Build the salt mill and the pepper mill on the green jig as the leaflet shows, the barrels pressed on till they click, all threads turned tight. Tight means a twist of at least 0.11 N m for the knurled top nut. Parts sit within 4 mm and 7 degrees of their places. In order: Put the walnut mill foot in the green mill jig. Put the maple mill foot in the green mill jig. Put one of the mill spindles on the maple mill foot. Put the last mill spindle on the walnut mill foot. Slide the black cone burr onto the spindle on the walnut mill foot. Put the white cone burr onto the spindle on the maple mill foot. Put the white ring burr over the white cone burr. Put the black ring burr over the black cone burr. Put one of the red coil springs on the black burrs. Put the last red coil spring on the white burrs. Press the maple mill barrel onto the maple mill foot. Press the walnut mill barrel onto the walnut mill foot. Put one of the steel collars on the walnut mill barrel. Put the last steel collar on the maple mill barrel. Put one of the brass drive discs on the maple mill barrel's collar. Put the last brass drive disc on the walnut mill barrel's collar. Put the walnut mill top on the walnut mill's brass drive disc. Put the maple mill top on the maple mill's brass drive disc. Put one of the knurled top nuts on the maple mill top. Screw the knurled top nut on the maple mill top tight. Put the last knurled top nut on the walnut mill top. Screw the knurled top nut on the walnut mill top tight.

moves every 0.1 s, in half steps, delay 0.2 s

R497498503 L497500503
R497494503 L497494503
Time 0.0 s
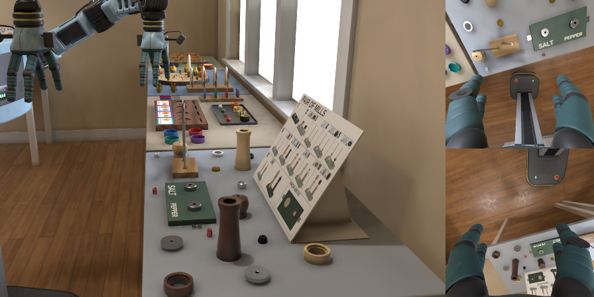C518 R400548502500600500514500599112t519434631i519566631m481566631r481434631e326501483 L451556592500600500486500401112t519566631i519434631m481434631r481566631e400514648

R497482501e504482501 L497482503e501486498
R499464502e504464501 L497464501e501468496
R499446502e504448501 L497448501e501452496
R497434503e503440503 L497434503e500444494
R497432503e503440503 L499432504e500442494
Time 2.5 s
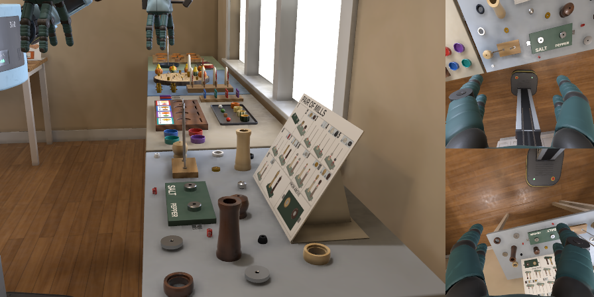C518 R413523499500600500507500600112t519434631i519566631m481566631r481434631e338476475 L457532592500600500493500400112t519566631i519434631m481434631r481566631e402490644

B541453552
B543451554
B543450555
B544450555
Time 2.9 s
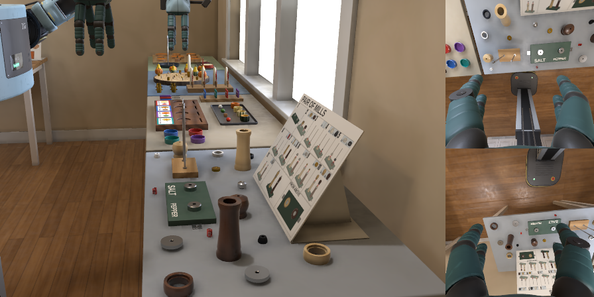C518 R445523492500600500490500599112t519434631i519566631m481566631r481434631e378476455 L473532592500600500511500401112t519566631i519434631m481434631r481566631e410490633

B543450554
B541453552
B537457548
B533461542
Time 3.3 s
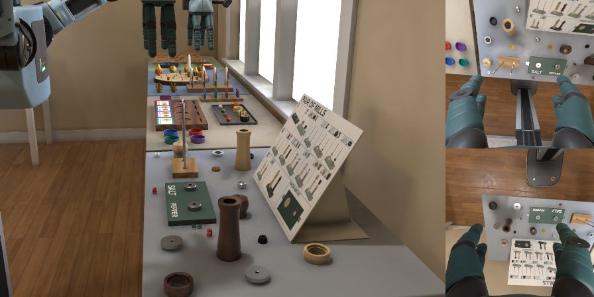C518 R473524490500600500475500597112t519434631i519566631m481566631r481434631e407476446 L486532594500600500525500403112t519566631i519434631m481434631r481566631e416490627

B528466536
B523473530
B517480522
B510487513
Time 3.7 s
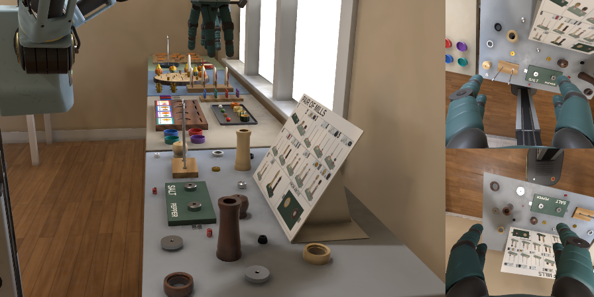C518 R496524493500600500463500593112t519434631i519566631m481566631r481434631e438476440 L496532597500600500537500407112t519566631i519434631m481434631r481566631e423489621

B504495505
hold
hold
hold
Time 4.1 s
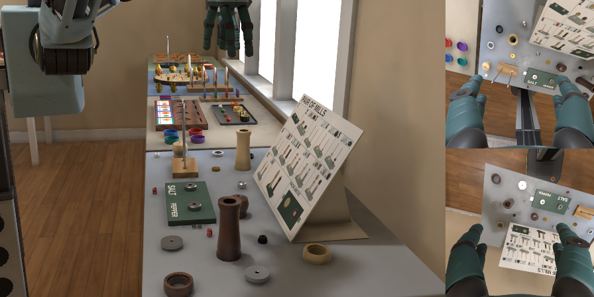C518 R502524494500600500460500592112t519434631i519566631m481566631r481434631e449476439 L499532598500600500540500408112t519566631i519434631m481434631r481566631e425489620

hold
hold
hold
hold
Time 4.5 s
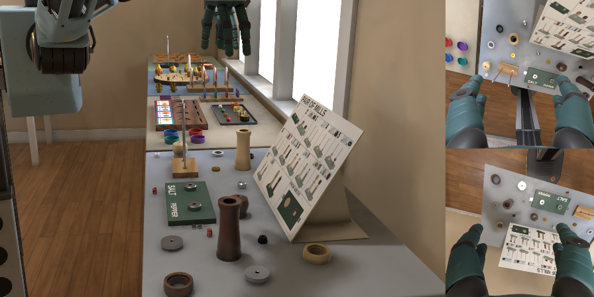C518 R502523495500600500460500592112t519434631i519566631m481566631r481434631e449476439 L499532598500600500540500408112t519566631i519434631m481434631r481566631e426490619

hold
hold
hold
hold
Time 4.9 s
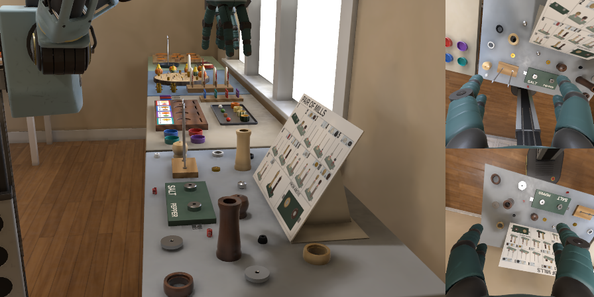C518 R502523494500600500460500592112t519434631i519566631m481566631r481434631e449476439 L499531598500600500540500408112t519566631i519434631m481434631r481566631e426489619

R498506495t500512500i500488500m500488500r500512500
R498518489
R500542470500498500500t500511500i500489500m500489500r500511500
R501568454500496500500t500510499i500490499m500490499r500510499
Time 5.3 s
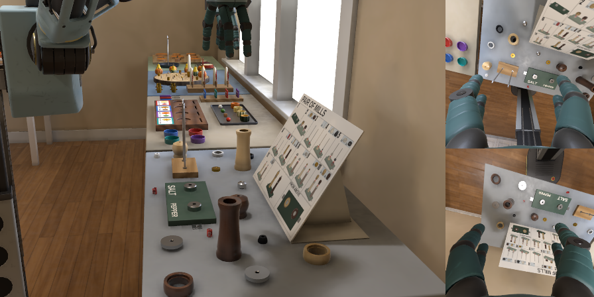C518 R502524494500600500460500592103t519441632i519560632m481560632r481440632e449476439 L499532598500600500540500408112t519566631i519434631m481434631r481566631e426490619

R503590436t500511500i500490500m500490500r500510500
R504606425500496500500t500511500i500489500m500489500r500511500
R506614422500494500500t500505500i500489500m500489500r500511500
R504618421498494499500t500504500i500496500m500496500r500504500
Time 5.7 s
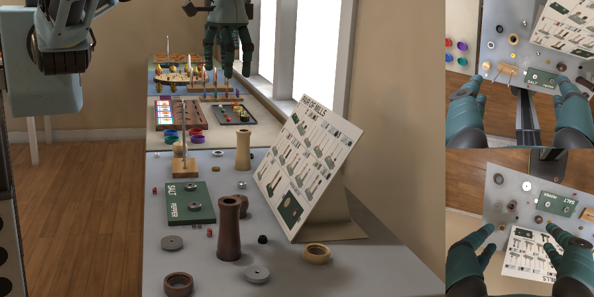C518 R503535486500600500459500591077t519454631i519548631m481548631r481452631e449482433 L499531598500600500540500408112t519566631i519434631m481434631r481566631e426489619

R503618423498494499500t500505500i500496500m500496500r500504500
R501618424498494499500t500503500i500495500m500495500r500505500
R492618425498494499500t500514498i500478497m500478497r500522497
R480618428498494499500t500505499i500493499m500493499r500507499
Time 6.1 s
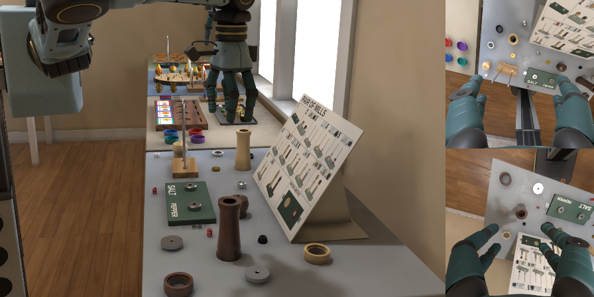C518 R505554473500600501456499590063t519461631i519540631m481540631r481460631e447495423 L499531598500600500540500408112t519566631i519434631m481434631r481566631e426490619

R465618435498494499500t500498500i500503500m500503500r500497500
R451618441498494499500
R440618446498494499500
R435618448498494499500t500499500
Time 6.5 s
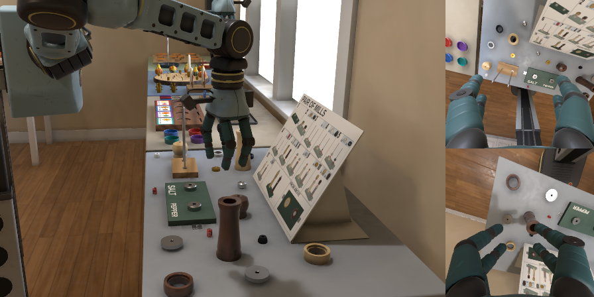C518 R502574462499600501453499588052t519465631i519533631m481533631r481467631e442498420 L499531598500600500540500408112t519566631i519434631m481434631r481566631e426490619

R435616450498494499500
R432616451498494499500
R434616452
R437614455500496500500
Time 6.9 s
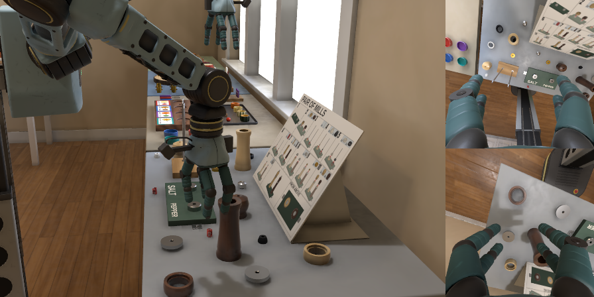C518 R491597452500600500449500586058t519463631i519537631m481537631r481463631e439495420 L499531598500600500540500408112t519566631i519434631m481434631r481566631e426490619

R447604463500496500500
R459590473
R474566485
R486542493
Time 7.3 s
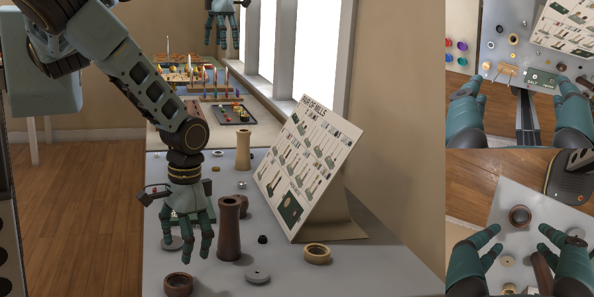C518 R483613446499600501448499585058t519463631i519537631m481537631r481463631e442498420 L499531598500600500540500408112t519566631i519434631m481434631r481566631e426490619

hold
hold
hold
hold
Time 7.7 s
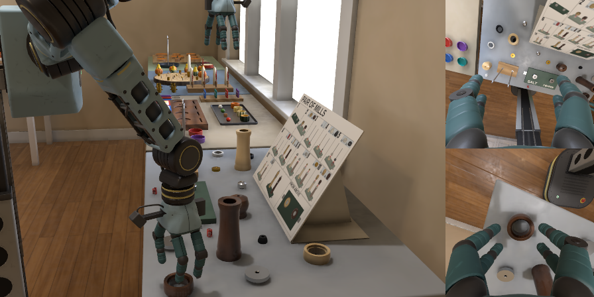C518 R481620445499600500447499585058t519463631i519537631m481537631r481463631e445502419 L499532598500600500540500408112t519566631i519434631m481434631r481566631e426490619

hold
hold
hold
R496498501
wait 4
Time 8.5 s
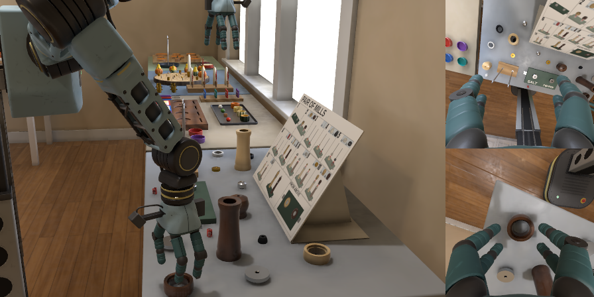C518 R481620445499600500447500585058t519463631i519537631m481537631r481463631e445502419 L499532598500600500540500408112t519566631i519434631m481434631r481566631e426490619

R497504501
R497510501
R497522503
R497530503501498498500
R497538503
R497538503
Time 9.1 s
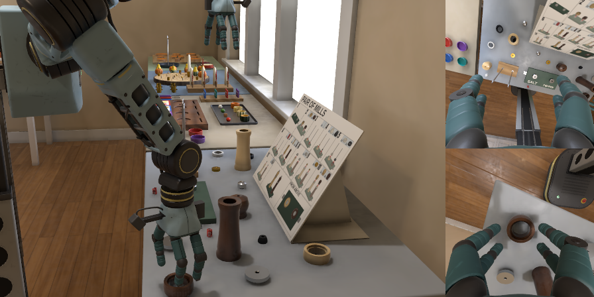C518 R481621445499600500447500585058t519463631i519537631m481537631r481463631e445504419 L499531598500600500540500408112t519566631i519434631m481434631r481566631e426490619

R497532503
R497524503498500499500
R497514501
hold
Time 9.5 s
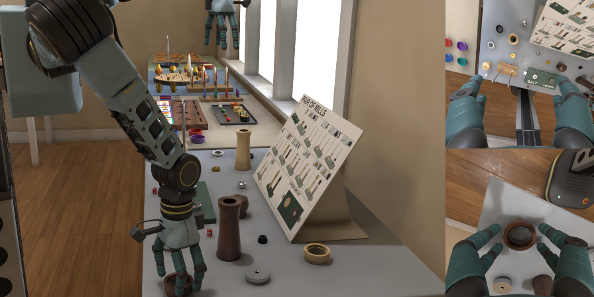C518 R481628445500600501447499585058t519463631i519537631m481537631r481463631e448509418 L499531598500600500540500408112t519566631i519434631m481434631r481566631e426490619

hold
hold
Rt500506500i500494500m500494500r500506500
Rt500502500i500498500m500498500r500502500
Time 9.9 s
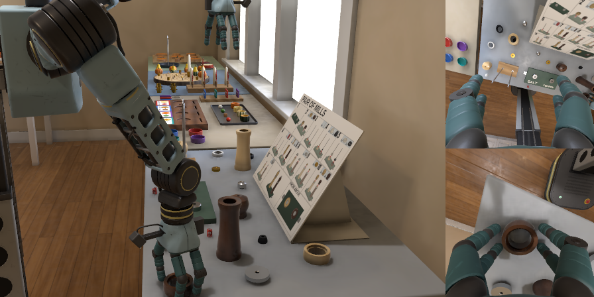C518 R481630445500600500447500585058t519463631i519537631m481537631r481463631e448511418 L499531598500600500540500408112t519566631i519434631m481434631r481566631e426490619

Rt500506500i500491499m500491499r500509499
Rt500505500i500495500m500495500r500505500
Ri500495500m500495500r500505500
Rt500502500i500501500m500499500r500499500
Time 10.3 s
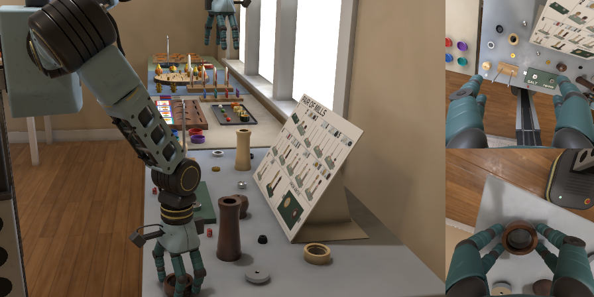C518 R481630445500600500447500585048t519467631i519532631m481532631r481468631e448511418 L499532598500600500540500408112t519566631i519434631m481434631r481566631e426490619

Rt500504499i500492498m500492498r500508498
Rt500509498i500484496m500484496r500516496
Rt500513497i500478494m500479494r500522494
R497494501i500480495m500480495r500520495
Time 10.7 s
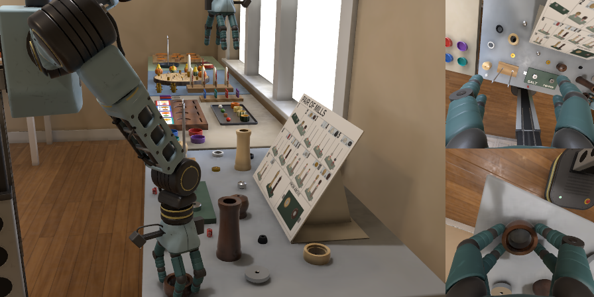C518 R481630445500600500447500585044t519470631i519530631m481530631r481470631e448511418 L499532598500600500540500408112t519566631i519434631m481434631r481566631e426490619

R497488501m500481495
R497476508
R498464518
R498452544
R499444570
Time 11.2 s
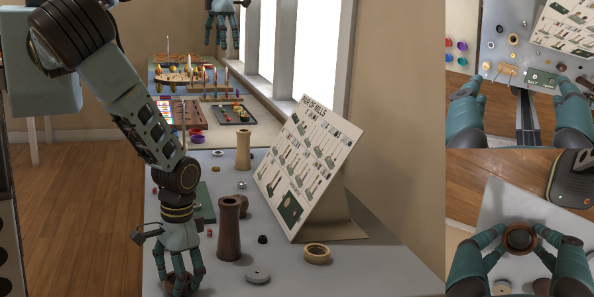C518 R481628445500600500447500585042t519471630i519529630m481528630r481471631e448509418 L499532598500600500540500408112t519566631i519434631m481434631r481566631e426490619

R500440593
R502436611
R501436619
R500436623
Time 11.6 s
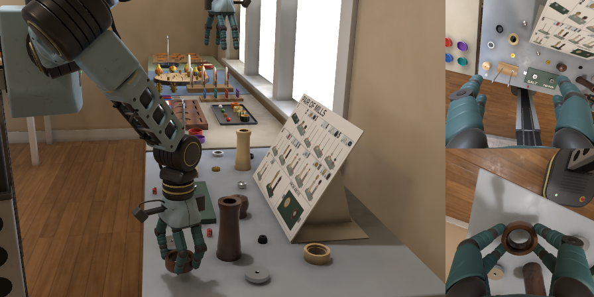C518 R481620455500600500447501585042t519471630i519529630m481528630r481471631e447507419 L499531598500600500540500408112t519566631i519434631m481434631r481566631e426490619

R500438623
R501446625
R503464628
R502484630
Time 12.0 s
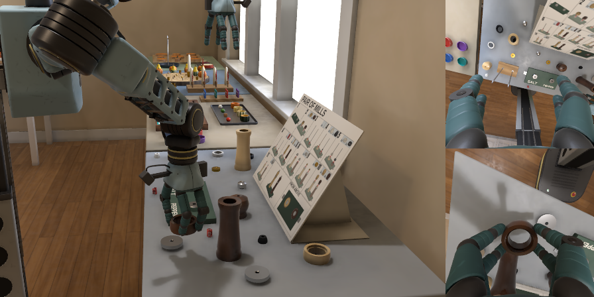C518 R481610474500600499447501585042t519471630i519529630m481528630r481471631e450513418 L499532598500600500540500408112t519566631i519434631m481434631r481566631e426490619

R501506632
R503522634e562662589
R500532635
R500536635
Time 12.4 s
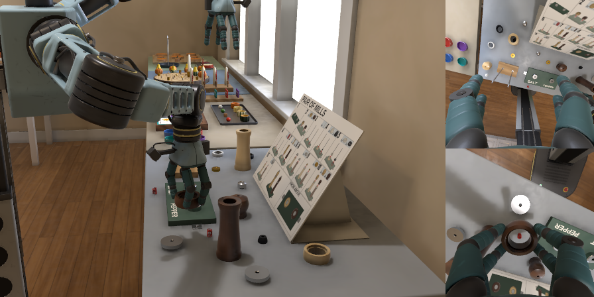C518 R482606494500600499447501585042t519471630i519529630m481528630r481471631e459537423 L499531598500600500540500408112t519566631i519434631m481434631r481566631e426490619

R498540628
R498542616
R497544588
R498544561
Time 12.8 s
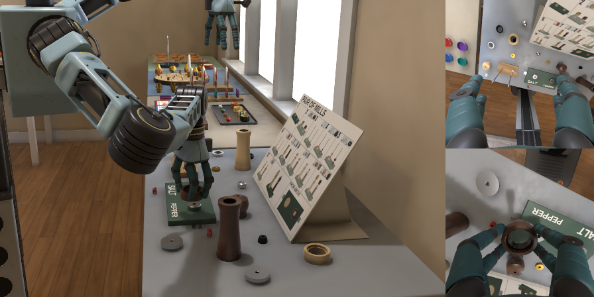C518 R483612516500600499447501585042t519471630i519529630m481528630r481471631e467558441 L499532598500600500540500408112t519566631i519434631m481434631r481566631e426489619

R497536533
R497526514
hold
hold
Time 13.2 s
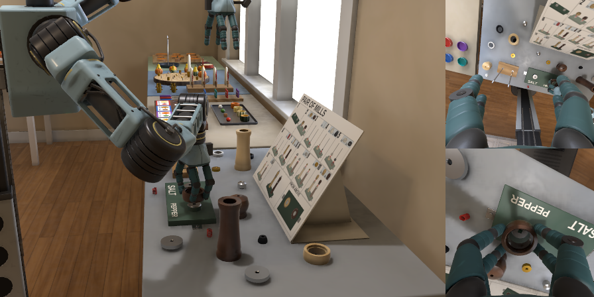C518 R483619528500600499447501585042t519471630i519529630m481528630r481471631e469566453 L499532599500600500540500408112t519566631i519434631m481434631r481566631e426489619

hold
hold
hold
R498502499t500514496i500477493m500478493r500523493
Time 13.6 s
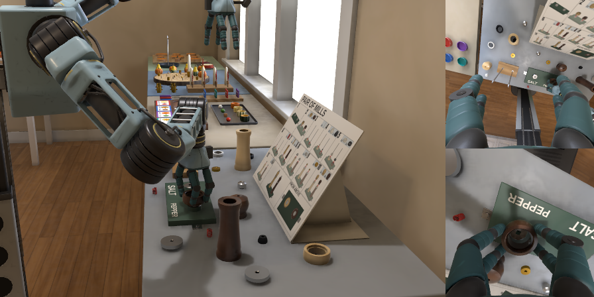C518 R483621528500600500447500585042t519471630i519529630m481528630r481471631e469567453 L499532598500600500540500408112t519566631i519434631m481434631r481566631e426489619

R499504497t500515496i500476493m500477493r500524493
R499508497
R499510497m501476493
R498512499
R498512499i501476493m501476493r501524493
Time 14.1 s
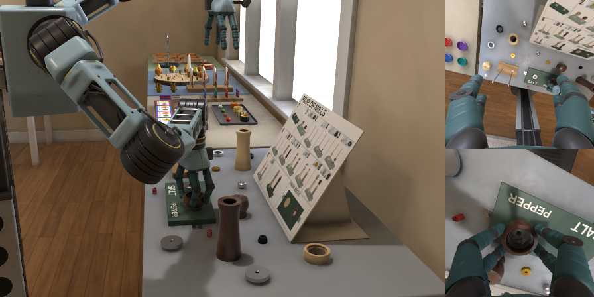C518 R483622528500600500447500585041t519471630i519529630m481528630r481471631e469567453 L499532598500600500540500408112t519566631i519434631m481434631r481566631e426489619

R498512499
R498512499
R498512499
R497512501
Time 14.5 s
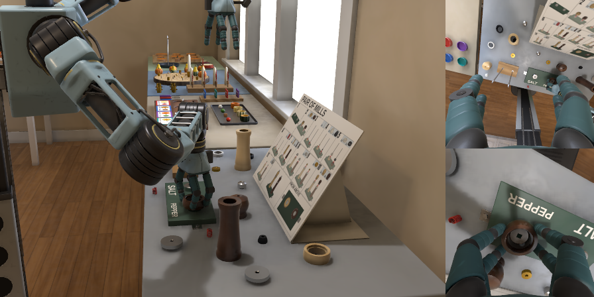C518 R483624528500600500447500585041t519471630i519529630m481528631r481471631e468567453 L499532598500600500540500408112t519566631i519434631m481434631r481566631e426489619

R497510501
hold
hold
hold
